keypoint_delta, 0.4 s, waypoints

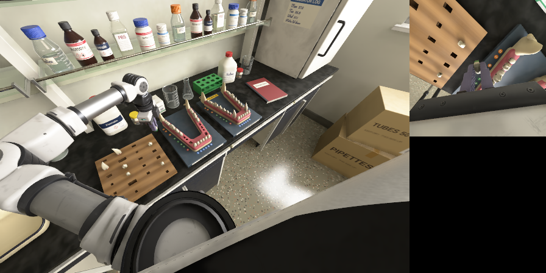R -242 492 437, 0 100 0, -2 0 100, 13. Base. Camera 611, 0 79 61, 100 0 0

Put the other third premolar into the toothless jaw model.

R600500537489499508517499492 B500500500
